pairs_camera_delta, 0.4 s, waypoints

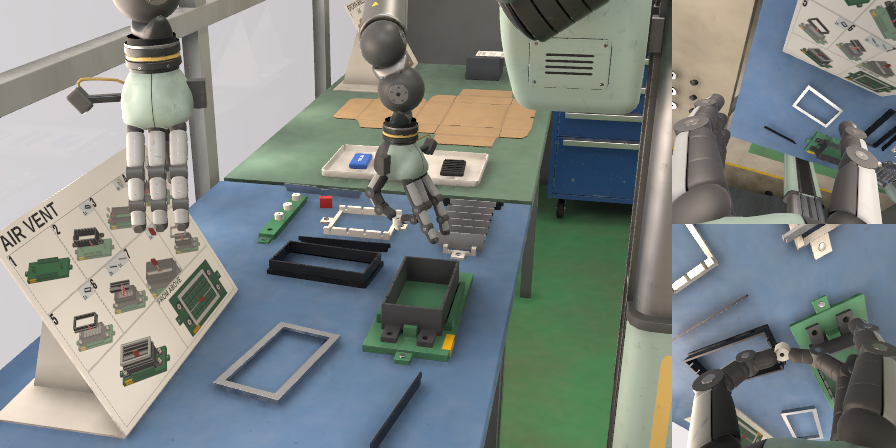R 109 -5 1535, 1 92 38, 79 23 -57, 12, tips 0 -17 129, 23 78 145, 0 12 131, -23 84 143. L -194 -35 1020, 3 93 38, -6 -37 93, 126, tips 0 76 145, 23 -74 147, 0 -74 147, -23 -74 147. Base. Camera 679, -2 -92 -38

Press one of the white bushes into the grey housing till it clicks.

R: position x=+71 y=+36 z=-38 rotation rx=-0.1 ry=+0.7 rz=-0.3 grip=-12 thumb thumb_x=+0 thumb_y=+19 thumb_z=-13 index index_x=+0 index_y=+0 index_z=+0 middle middle_x=+0 middle_y=-30 middle_z=-25 ring ring_x=+0 ring_y=+5 ring_z=-3 | L: position x=+0 y=+0 z=+0 | base forward=+0 left=+0 turn_left=+0.0
